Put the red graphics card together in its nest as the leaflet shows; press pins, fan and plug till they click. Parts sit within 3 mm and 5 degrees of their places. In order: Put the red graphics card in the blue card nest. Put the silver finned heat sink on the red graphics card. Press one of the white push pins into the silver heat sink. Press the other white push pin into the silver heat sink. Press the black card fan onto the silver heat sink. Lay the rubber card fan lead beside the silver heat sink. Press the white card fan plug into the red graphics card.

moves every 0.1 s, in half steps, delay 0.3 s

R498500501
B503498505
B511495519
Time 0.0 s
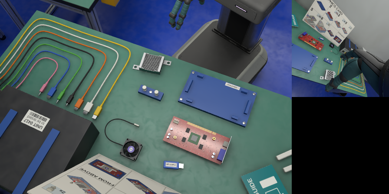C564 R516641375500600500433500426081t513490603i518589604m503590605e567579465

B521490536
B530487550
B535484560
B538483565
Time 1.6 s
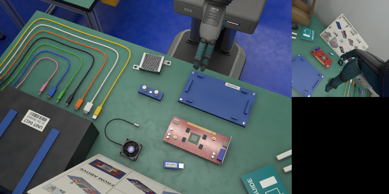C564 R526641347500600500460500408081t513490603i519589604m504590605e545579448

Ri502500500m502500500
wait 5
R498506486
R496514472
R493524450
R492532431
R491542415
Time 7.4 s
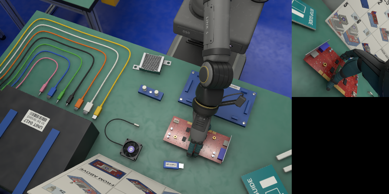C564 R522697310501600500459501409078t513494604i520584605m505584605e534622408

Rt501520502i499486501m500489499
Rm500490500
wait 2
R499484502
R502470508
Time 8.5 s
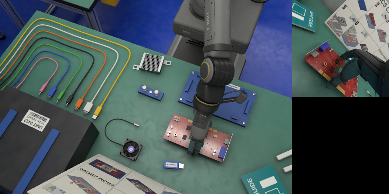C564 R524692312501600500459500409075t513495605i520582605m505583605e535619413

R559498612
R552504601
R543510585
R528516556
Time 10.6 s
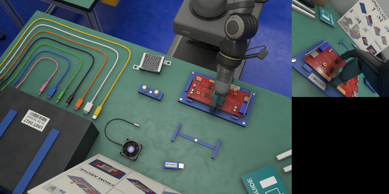C564 R540695343501600501458501409079t513492604i520584605m505584605e543610436

Rm500503500
hold
hold
hold
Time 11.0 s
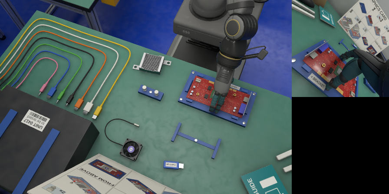C564 R540695343501600501458501409081t513491604i520587605m506588605e543610436

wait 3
Rm500499500
hold
hold
R498482501
R496464501
R483446507499498498500i500502499
R466444519t500505501i500498500m500497500
R436458536500494500500t500506501i500496500m500495500
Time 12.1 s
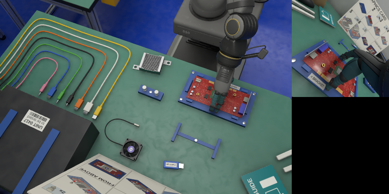C564 R540693343501600501458501409081t513491604i520587605m506588605e543610437

R408478555500492500500i500497500m500495500
R392492564500490500500i500500499m500496500
R385498568500490500500i500502499
R385500568500488500500i500503498
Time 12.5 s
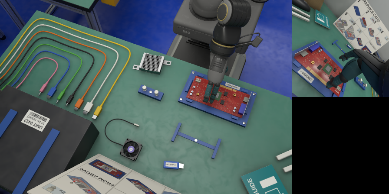C564 R531685348501600501461501408073t513497605i520580607m505584605e543609446

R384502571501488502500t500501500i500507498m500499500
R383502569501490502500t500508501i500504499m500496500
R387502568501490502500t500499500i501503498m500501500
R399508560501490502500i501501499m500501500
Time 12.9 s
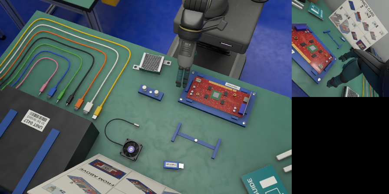C564 R513685359502600500466501406070t513497605i520579607m505582605e543609453

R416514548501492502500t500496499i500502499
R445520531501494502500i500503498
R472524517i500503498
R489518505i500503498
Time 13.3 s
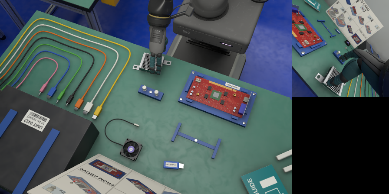C564 R493686372501600500472500404070t513497605i520579607m505581605e539610457

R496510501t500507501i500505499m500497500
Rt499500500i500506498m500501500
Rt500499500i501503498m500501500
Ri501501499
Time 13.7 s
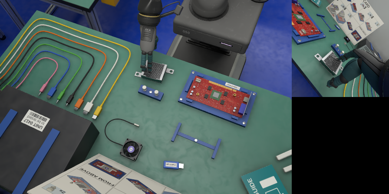C564 R489689374501600500474500404070t513497604i519579607m505581605e538609455

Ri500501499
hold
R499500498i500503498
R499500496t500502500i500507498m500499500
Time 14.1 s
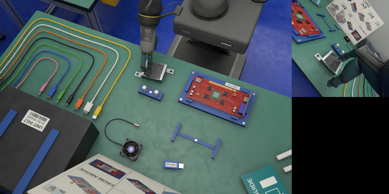C564 R489689374500600500474500404070t513497605i519579607m505582605e538609455

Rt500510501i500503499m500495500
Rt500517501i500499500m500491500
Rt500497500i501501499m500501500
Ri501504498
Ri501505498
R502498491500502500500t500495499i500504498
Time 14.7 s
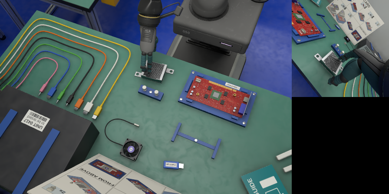C564 R489689374500600500474500404056t513508606i519578607m505576605e538609455

R508498477500506500500i500504498
R510498465500508500500i500504498
R511498461500508500500
R508498470i501504498
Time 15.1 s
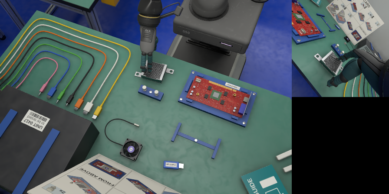C564 R489689373500600500473500404069t513498605i520579607m505581605e538609455

R505500482i501504498
R500500494
R499500498i500504498
Ri500504498
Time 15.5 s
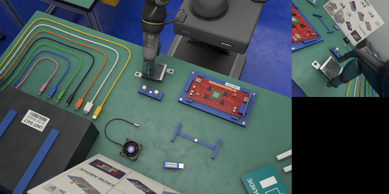C564 R491689367500600500469500405070t513497605i520579607m505581605e538609450

Ri500504498
R500506500i500504498
R500518500i500504498
R500528500
R498532499i501504498
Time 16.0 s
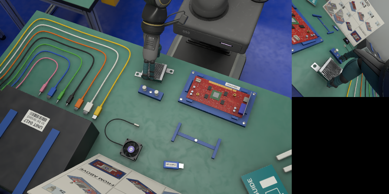C564 R491689367500600500469500405071t513497605i520579607m505581605e538609450

R498528499i501504498
R498526501
R498518501i500504498
Ri500504498
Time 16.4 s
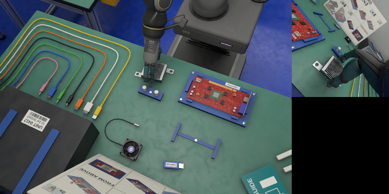C564 R491694366500600500469500405071t513497605i520580607m505581605e537609447

Ri500504498
hold
R500500500t500505500i500502498m500494500
Rt500511500i500496498m500489500
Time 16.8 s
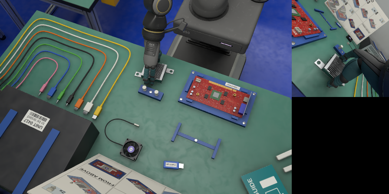C564 R491696367500600500469500405071t513497605i520580607m505581605e537609445

Rt500511500i500496498m500488500
Rt500511500i500496498m500490500
Rt500498500i500494499m500501500
Rt500499500m500499500
R498500499500502500500t500507500i500497500m500496499
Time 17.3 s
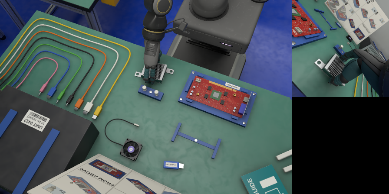C564 R492696367500600500469500405056t513505605i520576606m505573605e537609446

Rt501518499i500496501m500491499
Rt501524497i500493500m500489498
R500500500t501522497
Ri499491499m499488498
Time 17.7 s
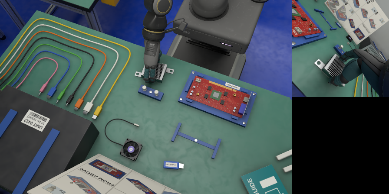C564 R491696367500600500469500405055t513504605i520572605m506572605e537609446

hold
hold
R499482498
R499464498
R507442496
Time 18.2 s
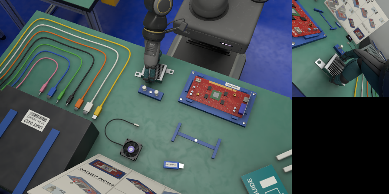C564 R492697367500600500468500405053t513507604i519572605m505572605e537609446

R518434490
R549446477500502500500
R578468462500506500500
R602488450500508500500
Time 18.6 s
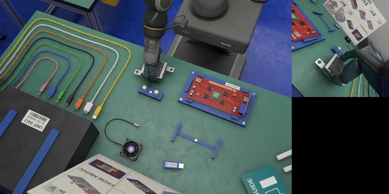C564 R492690366500600500468500405053t513507604i519572605m505572605e538609451

R611496445500508500500
R615498444500508500500
R617498444499508498500
R615500444498508499500
